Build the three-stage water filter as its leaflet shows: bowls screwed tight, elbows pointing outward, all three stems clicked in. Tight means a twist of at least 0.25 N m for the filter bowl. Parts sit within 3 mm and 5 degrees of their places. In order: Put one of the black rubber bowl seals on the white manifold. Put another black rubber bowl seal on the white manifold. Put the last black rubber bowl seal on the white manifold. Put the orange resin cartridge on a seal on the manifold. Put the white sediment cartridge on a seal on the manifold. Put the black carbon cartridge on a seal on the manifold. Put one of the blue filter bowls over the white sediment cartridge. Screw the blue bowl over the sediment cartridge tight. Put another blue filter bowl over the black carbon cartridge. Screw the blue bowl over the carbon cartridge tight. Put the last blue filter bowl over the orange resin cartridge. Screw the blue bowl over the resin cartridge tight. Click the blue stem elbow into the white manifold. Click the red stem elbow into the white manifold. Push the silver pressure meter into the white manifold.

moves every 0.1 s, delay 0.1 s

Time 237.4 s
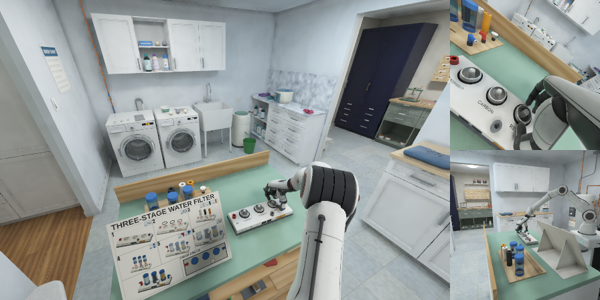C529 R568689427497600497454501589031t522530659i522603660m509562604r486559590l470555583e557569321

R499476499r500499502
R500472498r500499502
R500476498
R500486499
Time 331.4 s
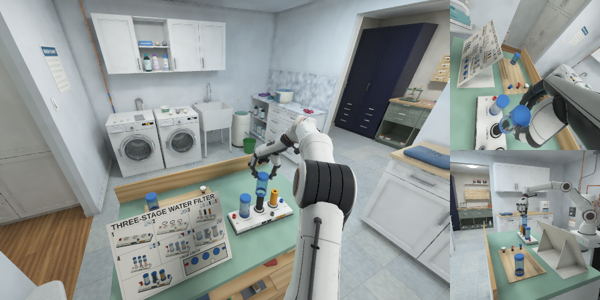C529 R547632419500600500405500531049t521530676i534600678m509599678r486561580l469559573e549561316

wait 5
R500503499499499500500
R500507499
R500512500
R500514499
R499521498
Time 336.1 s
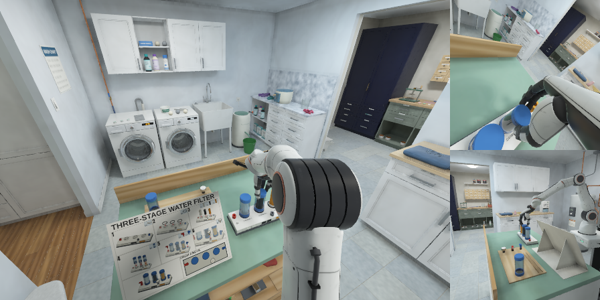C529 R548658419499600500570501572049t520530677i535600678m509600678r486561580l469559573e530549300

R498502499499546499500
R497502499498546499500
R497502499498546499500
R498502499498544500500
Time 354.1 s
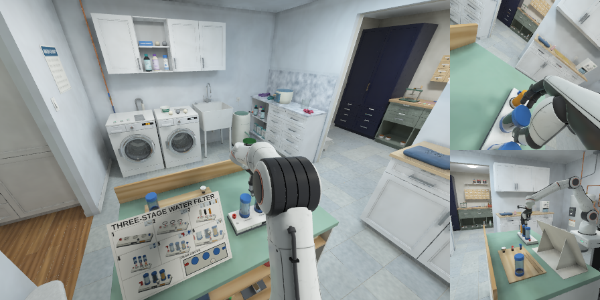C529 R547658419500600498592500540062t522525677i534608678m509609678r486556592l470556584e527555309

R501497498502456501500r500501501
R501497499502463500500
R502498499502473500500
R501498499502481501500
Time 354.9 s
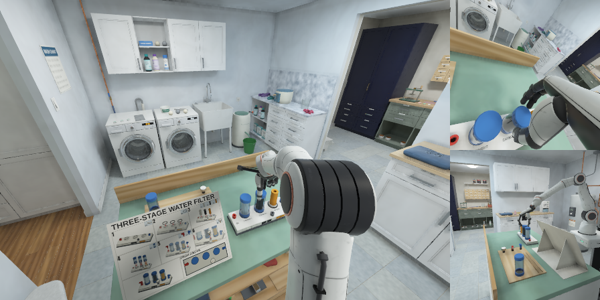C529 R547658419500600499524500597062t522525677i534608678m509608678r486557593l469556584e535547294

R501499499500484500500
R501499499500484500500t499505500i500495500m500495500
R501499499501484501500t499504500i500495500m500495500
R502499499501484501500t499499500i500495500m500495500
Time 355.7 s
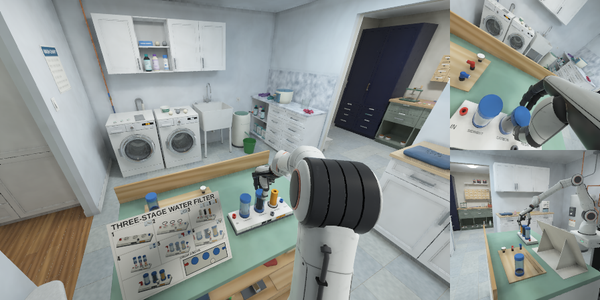C529 R547658419501600500484500599050t522529677i534601678m508601677r486557591l470556582e539548297

Ri499493499m500494499r500500496l501501496
Rr499500496l501501497
Rr499500496l500501497
Rr500501496l500500497
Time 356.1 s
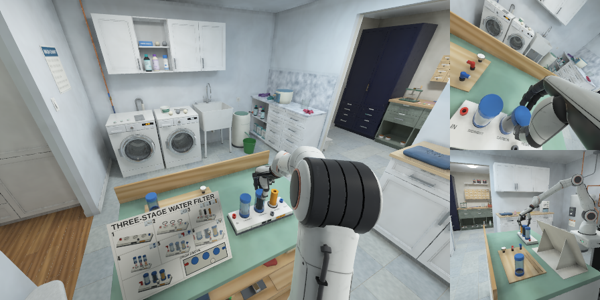C529 R547658419500600500484500599049t522530676i533600678m508600677r486557586l470558578e539548297

R500502499500505500500r500501496l500501497
R500502499499512500500
R500503499499516500500t501517497r499501497l500501497
R500503499500516500500
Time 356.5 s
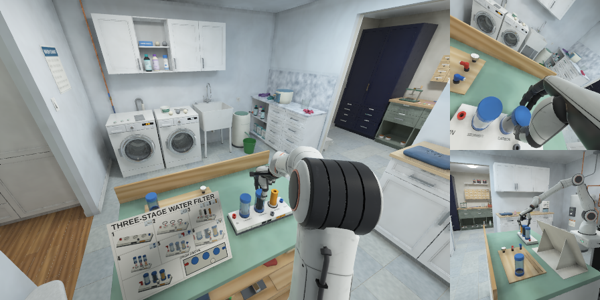C529 R547658419500600500496500600049t521530676i534600678m508601678r486558583l469559575e538548296

R500503499500516500500r500502498l500501498
R500503499499516500500
R500503499499516499500
R500503499499517499500t502517497m500493498r499502499
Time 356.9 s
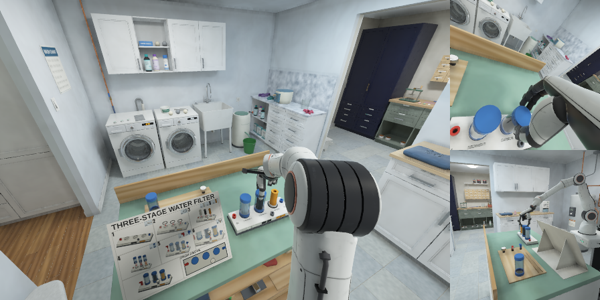C529 R547658419499600500520500598049t521530676i534600678m508601678r486560580l469560573e536547295

R500503499499517499500
R500503499499517499500
R500503499499518499500
R500504499499524500500
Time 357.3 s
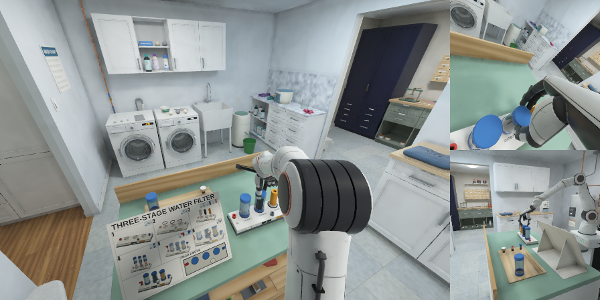C529 R547658419500600501544500590049t521530676i534600678m508601677r485561580l469560572e533547295

R500503499499531500500
R500503499499533499500
R500504498498529499500
R500504498498525499500
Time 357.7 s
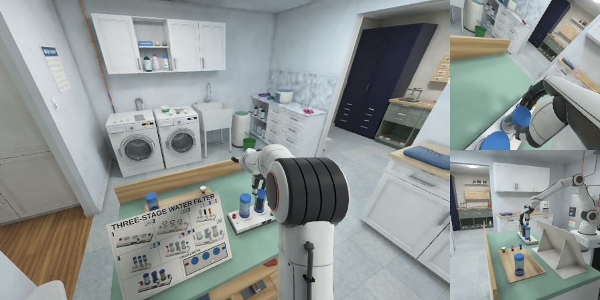C529 R547658419499600501581500559049t521531676i534601678m509601677r485561580l469560572e529550302

R500504498498523499500
R499504498499524500500
R500504498499524500500
R500504498498523500500
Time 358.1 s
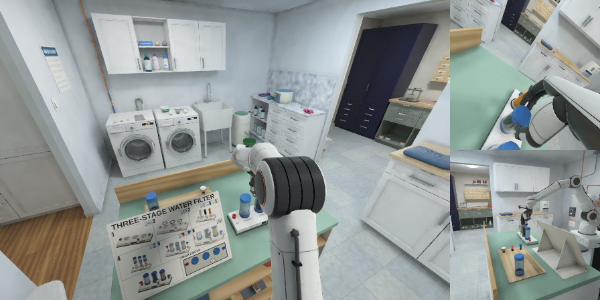C529 R547658419500600501595500532049t521531676i534601678m509601677r485561580l469560572e527553307

R499504498498523500500
R499504498499524500500
R499504498499523500500
R500504498498523501500t504516497i499492498
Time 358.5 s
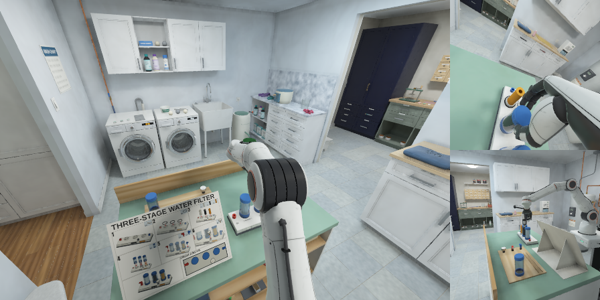C529 R547658419501600501600499499049t520531676i534601678m509602677r485561580l469560572e525560316

R500504497499524501500
R500499499500500500500t507515498m499491498
hold
Rt509515498
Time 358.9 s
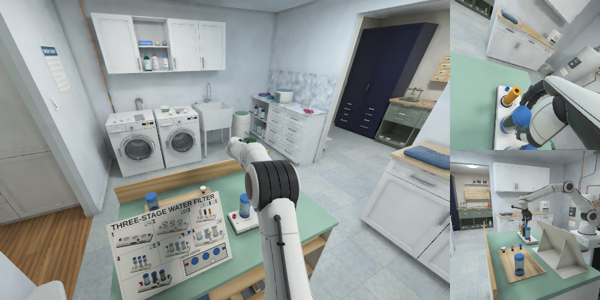C529 R547658420501600501599499488049t521532676i534601678m508602678r485561580l469560572e525563320

hold
hold
hold
R500499499500505500500t506518496i498490498m500490497
R500499499500510500500t506519496m500489497
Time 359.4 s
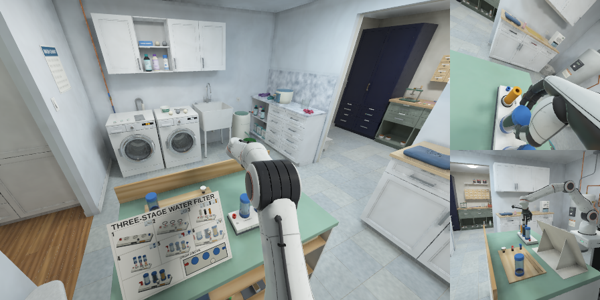C529 R547658420500600500599500487049t521532676i534601678m508602678r485561580l469560572e525564321

R500500500500512500500i498489498
R500500499500511500500t508519496
R500500498500508500500t510519496i498490498
R500500498t512519496
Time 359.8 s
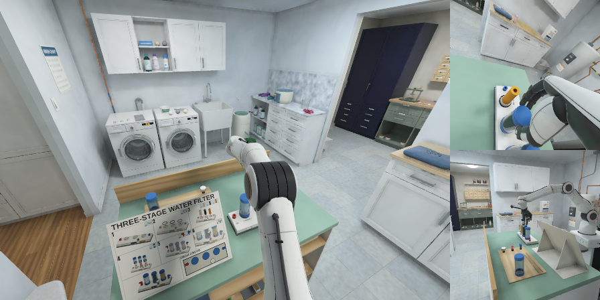C529 R547658420501600501597500475048t517532676i535600678m509603678r485561580l469560572e524567324

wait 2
Rt507510498i499495499m499494498
Rt499500500i500499500m500499500
Rt500499500i500501500m500501500
Rt501499500i500502500m500501500
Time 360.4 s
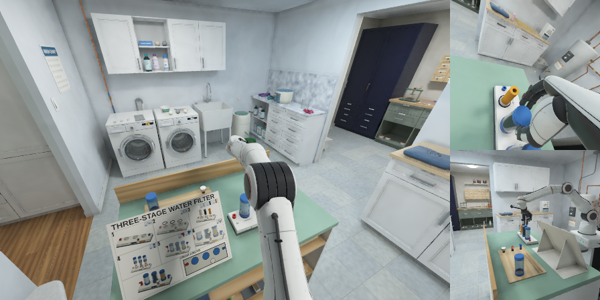C529 R547658420501600500596500473050t516531676i535601678m509604678r485561580l469560572e524567324

Rt501498500i499502500m500502500
Rt501497500i499503500m500502500
Rt502495500i499506500m500505500r500497504l501497503
Rt503496500i499506500m500503499r501496505l500498504
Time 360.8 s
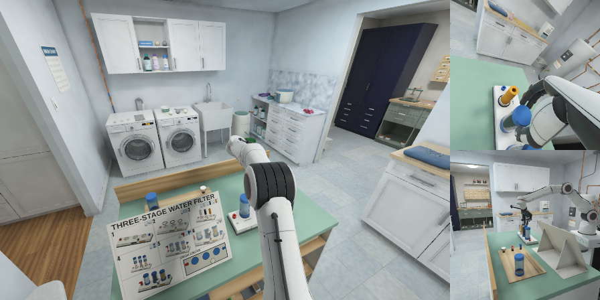C529 R547658419501600500596500471056t517528676i535604678m509607678r485561580l469560572e525568324

Rt503497500i499503500m500501499r500498509l501497508
Rm500499500r500499506l500499505
Rt502500500i500499500
Rr500500503l501500502
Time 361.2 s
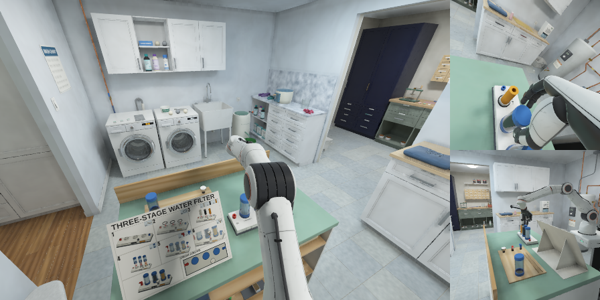C529 R547658419501600500596500471062t520525676i534609678m509608678r486557589l469556580e525568325

Rt501500501r500500503l501500502
Rr500500503l501500502
Rr500500503l500500502
Rl500500502
hold
Rl501499501
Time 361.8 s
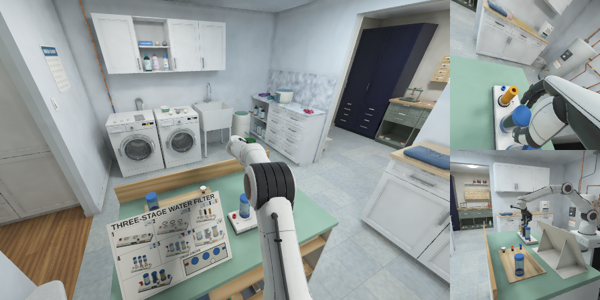C529 R547658419501600500596500471062t521525677i534608678m509608678r486557594l469556584e525568325

hold
R501499499
hold
R501499499
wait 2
R497491499500496500500t500497500i500503500m500503500
R494482499500491500500
R489479499501487500500
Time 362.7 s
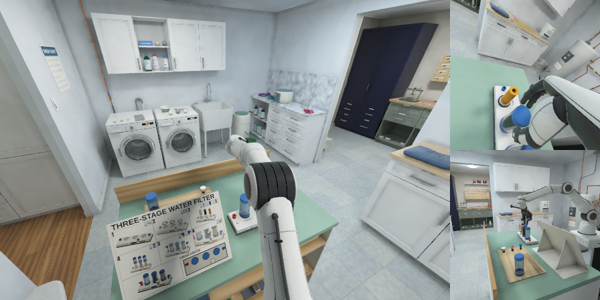C529 R546655419501600500597500477066t521523677i534610678m509611678r486557594l470555584e524565322

R486483499501484500500
R484487499500483500500
R484488500500483500500
R483489500500482500500
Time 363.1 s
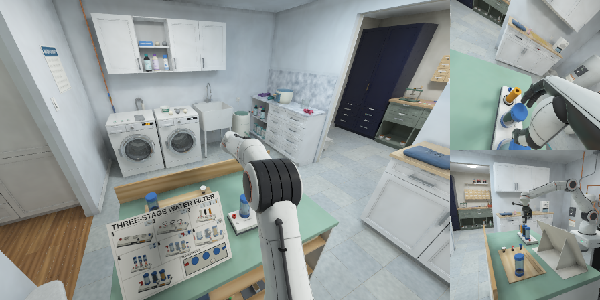C529 R540649420500600500600500502068t521522677i534611678m509611678r486557594l470555584e523559315

R482490499501482500500
R482492499501482500500
R481492499500482500500
R479493500500483500500
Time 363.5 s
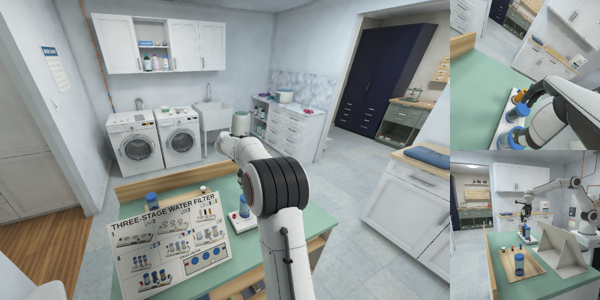C529 R533646420501600500596499526068t521522677i534611678m509611678r486557594l470555584e522555309

R478493500501483501500
R476494500501482501500
R474494500501482500500
R472496500501482500500
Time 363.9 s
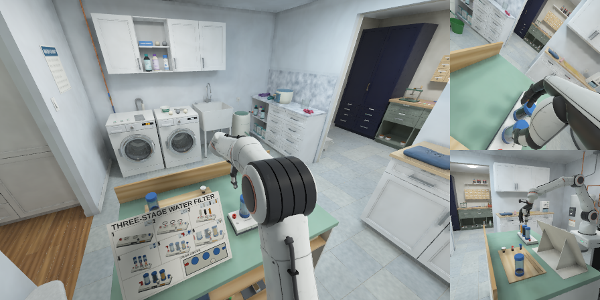C529 R522643421501600501586499551068t521522677i534611678m509611678r486557594l470555584e521552303

R470498500500483501500
R468497501500483501500
R463498501500482501500
R461499501501482501500
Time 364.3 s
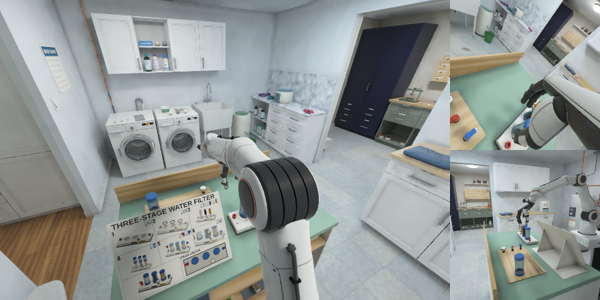C529 R508643421501600500569499572068t521522677i534611678m509611678r486557594l470555584e519550300

R458499502501482501500
R456498502501482501500
R455498502500483501500
R455497502500483501500
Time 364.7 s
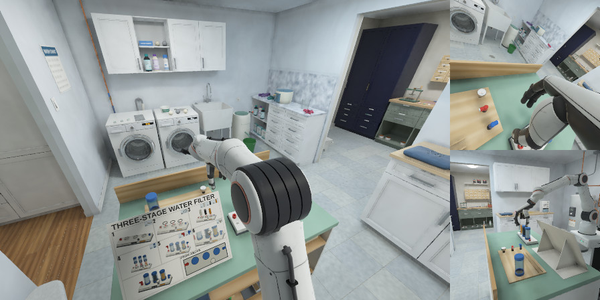C529 R487642423501600500544499590068t521522677i534611678m509611678r486557594l470555584e515551299

R455496502500482501500
R455498500501482502500
R457502499501483502500
R457505499500483501500
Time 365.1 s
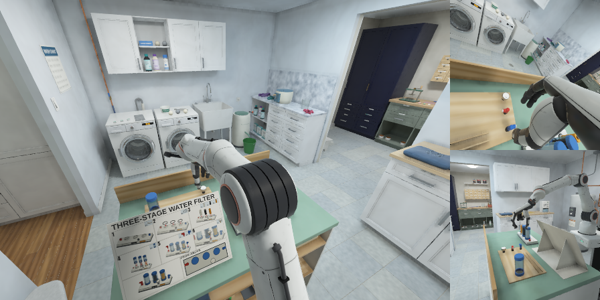C529 R469642423501600500522499598068t521522677i534611678m509611678r486557594l470555584e512552300

R456506499500482501500
R457508499500482502500
R456508498501482502500
R457509498501482502500
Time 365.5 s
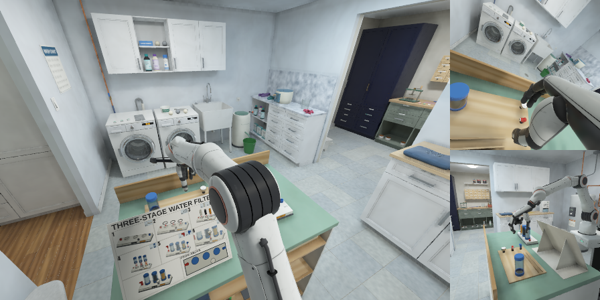C529 R450645423501600500494500600068t521522677i534611678m509611678r486557594l470555584e508555303

R456509498500482502500
R456509499500483502500
R456510499500483501500
R456510498500482501500
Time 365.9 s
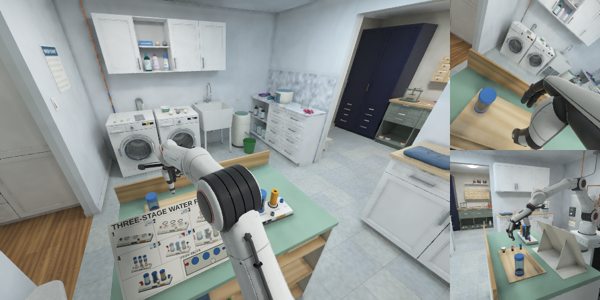C529 R428650423502600500465501594068t521522677i534611678m509611678r486557594l470555584e499562310

R457511498500482502500
R458511499500483503500
R460511499500484502500
R468511499501487502500
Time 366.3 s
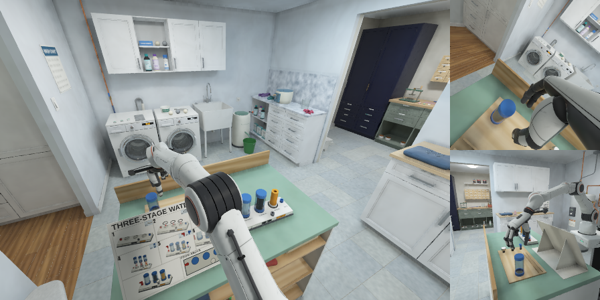C529 R409656423502600500442501581068t521522677i534611678m509611678r486557594l470555584e492572316

R477509498501490502500
R488504498500495502500
hold
R502499500
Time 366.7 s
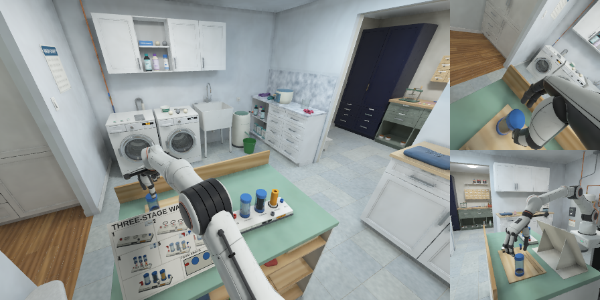C529 R403658422501600500434500575068t521522677i534611678m509611678r486557594l470555584e489577318

hold
hold
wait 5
R502498500
hold
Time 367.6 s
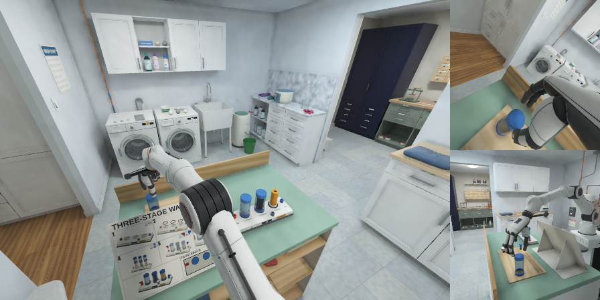C529 R403658422500600500435500576068t521522677i534611678m509611678r486557594l470555584e489577319

R502499499
hold
hold
hold
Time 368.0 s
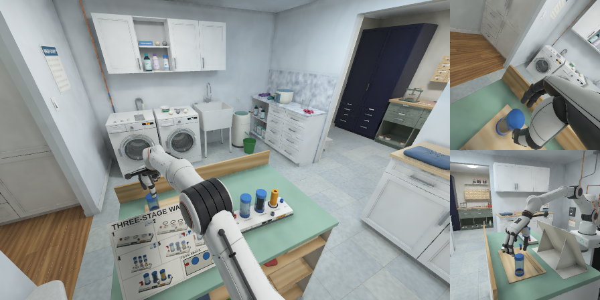C529 R403658423500600500435500576068t521522677i534611678m509611678r486557594l470555584e489577319

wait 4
R501507498
R501516498500499500500
R501520498
R502516499
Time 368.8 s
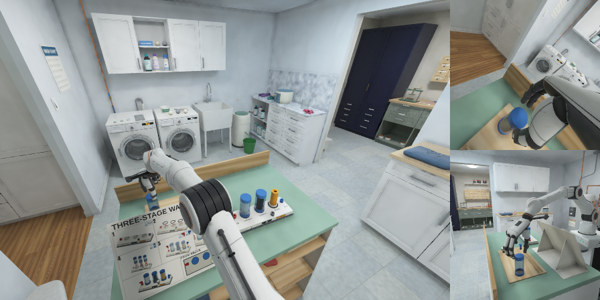C529 R403664422501600500434500575068t521522677i534611678m509611678r486557594l470555584e489578319

R502508499500500501500
hold
hold
Rt500504500i500497500m500497500
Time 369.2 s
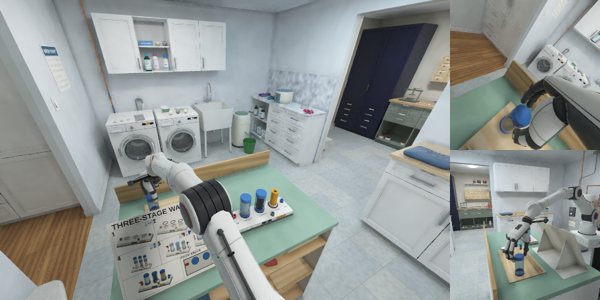C529 R403667422500600500434500575068t521522677i534611678m509611678r486557594l470555584e489578320

Rt500506500i500495500m500495500
Rm500495500
Rt500505500i500495500m500495500
Rt500504500i500495500m500495500
Rt500504500m500495500
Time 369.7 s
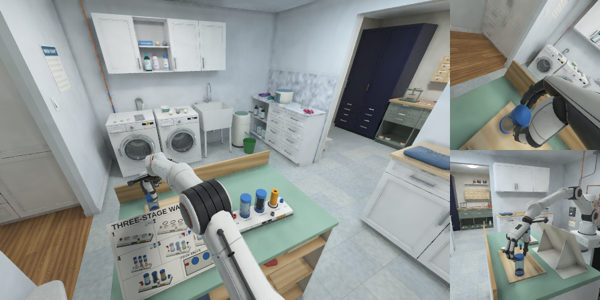C529 R403667422500600500434500575055t521528677i534605678m509605678r486557594l470555584e489578320

Rt500500499i500500501m500495500
Ri500501500m500495500
Rt500506499i500498499m500498499
Rt501514498i499494499m500497498r500500496l500501497
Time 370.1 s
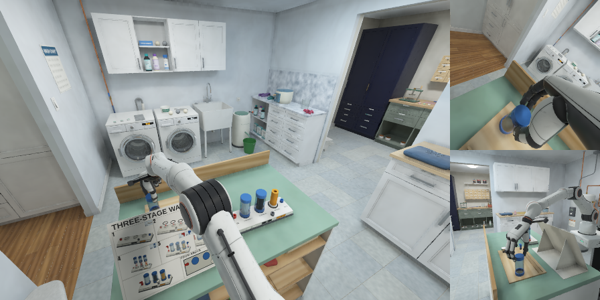C529 R403667422500600500434500575053t521528676i534604678m509600678r486557594l470555584e489578320

Rt501520497i499492499m500494498l501501496
Rt501519497i499492499m500492498r500500496
Ri499491499r500500496l501501496
Ri499490498m500491497r500500496
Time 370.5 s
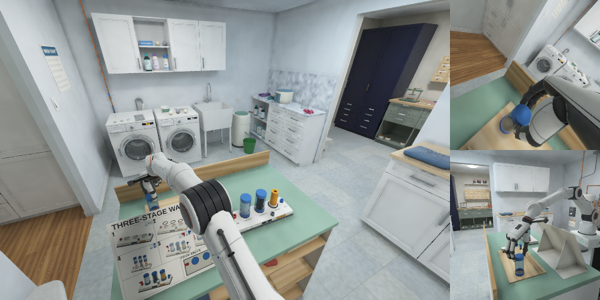C529 R403667422500600500434500575049t521532677i534603678m509601678r486557590l470556581e489578320

Rr500501496l501501497
Rr500501496l500501497
hold
R503497499i499491498r500501496l500501497
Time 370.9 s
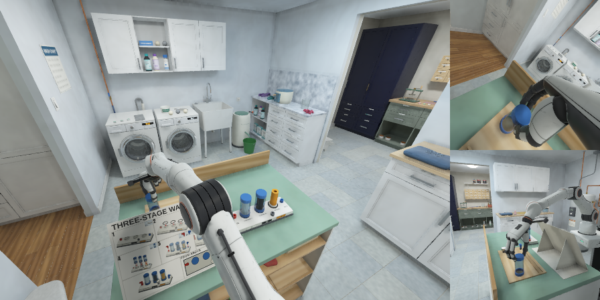C529 R403667422500600500434500575049t521531677i534602678m509601678r486558584l470558576e489578320

R512491500500499500500
R523483501500497500500r499501497l500501497
R537479502500495501500
R547479503500494500500r499502498
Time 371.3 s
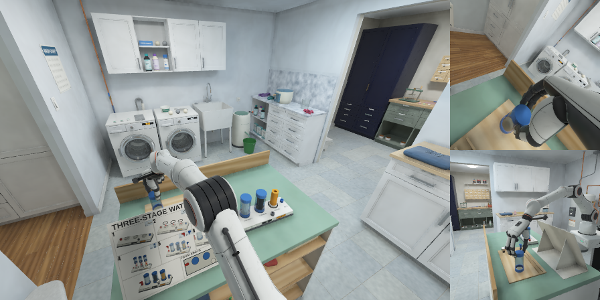C529 R412662423500600500431500572049t521531677i534602678m509601678r486559580l469559573e495572318

R552481503500493500500
R552482503499493500500
R553483503499493500500
R553483503499492500500
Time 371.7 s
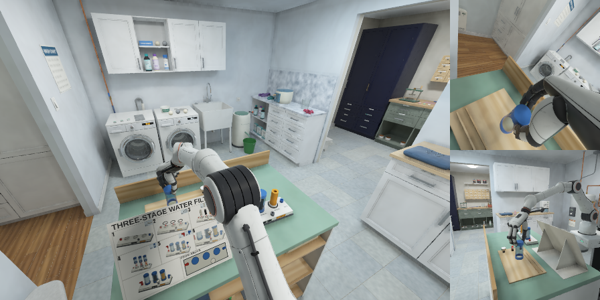C529 R431655424499600501425499566049t521531677i534602678m509601678r485560580l469559572e503566316

R554484503499492500500
R553484503499493499500
R554485503499493499500
R554485503499493499500
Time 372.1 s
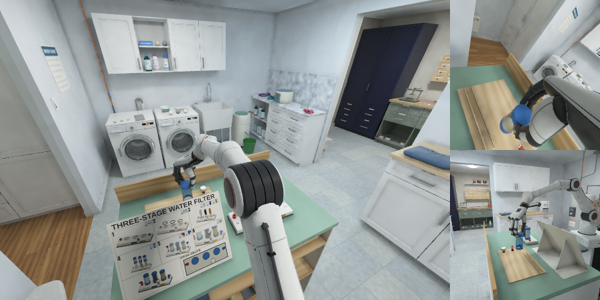C529 R453648425500600501418499557049t521531677i534602678m509601678r485560580l469559572e514561314

R554485503499493500500
R554484503499492500500
R554486503499492499500
R554486504499493499500
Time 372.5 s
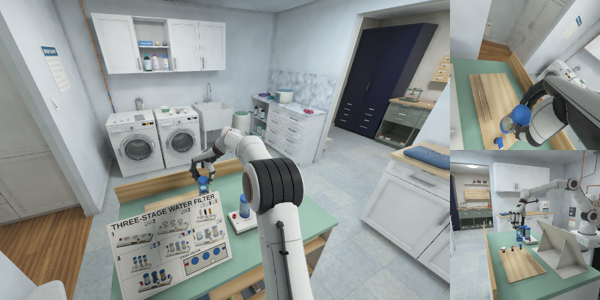C529 R479642427499600501411499546049t521531677i534602678m509601678r485560580l469559572e525559315

R554485504498493500500
R554485503498494499500
R552484503499496499500
R552482503499497499500
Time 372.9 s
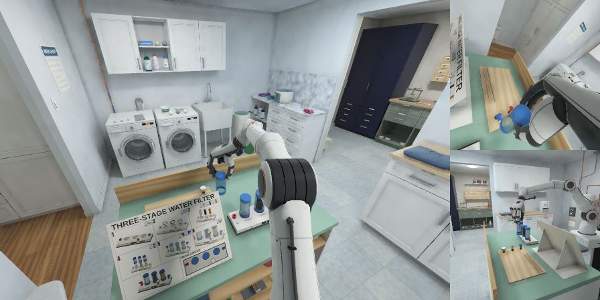C529 R501635428499600501408499538049t521531677i534602678m509601678r485560580l469559572e533560317

R552482502499498499500
R553484502499498500500
R553484501499498500500
R553486501499498499500
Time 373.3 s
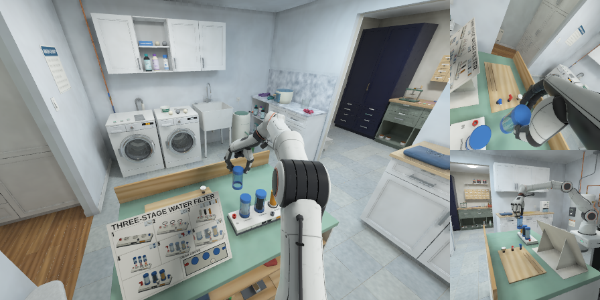C529 R523628429499600501406499535049t521531677i534602678m509601678r485560580l469559572e541564320

R554487500499498499500
R554490499
R554495499499499499500
R553499498499498499500
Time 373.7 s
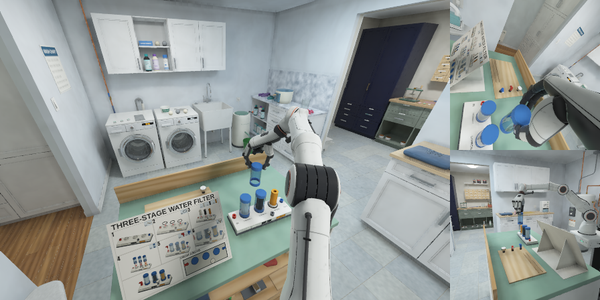C529 R546624430499600501406499533049t521531677i534602678m509601678r485560580l469559572e551570325

R552507496
R547514495
R534519494
R520518495
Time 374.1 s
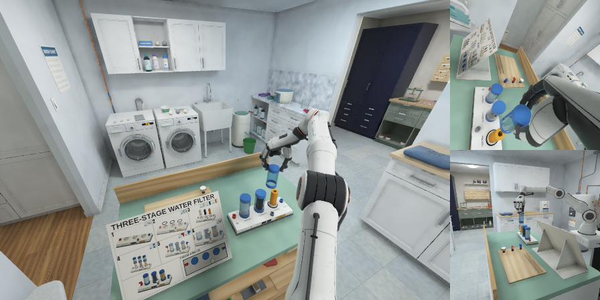C529 R564628428499600501405499531049t521531677i534602678m509601678r485560580l469559572e558577328

R509510497
Rt503518496m499492498r500501499
hold
hold
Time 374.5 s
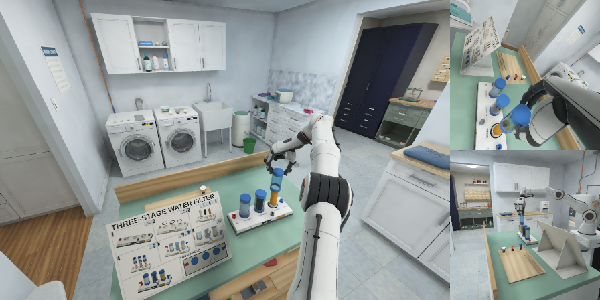C529 R568632428500600500405500531049t522531677i534602678m509601678r486561579l469559572e561579328

hold
R499499499500499500500
Rt501517497
hold
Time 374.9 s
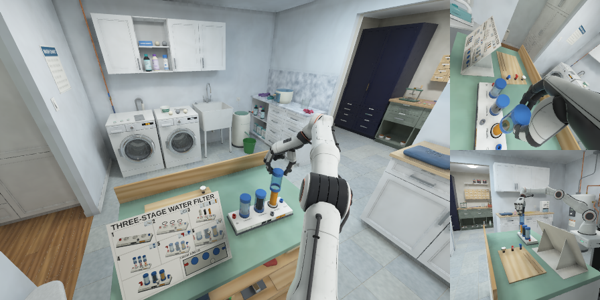C529 R568632428500600500405500531049t522531677i534603678m508600678r486561579l469559572e561580328

R500499498
hold
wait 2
Rt500518496
hold
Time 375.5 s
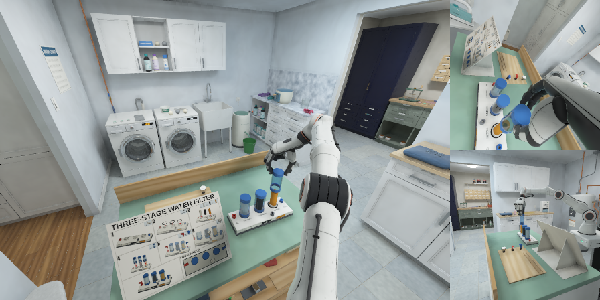C529 R568632428500600500405500531049t522531677i534602678m508600678r486561579l469559572e561580328

R498499498
hold
hold
hold
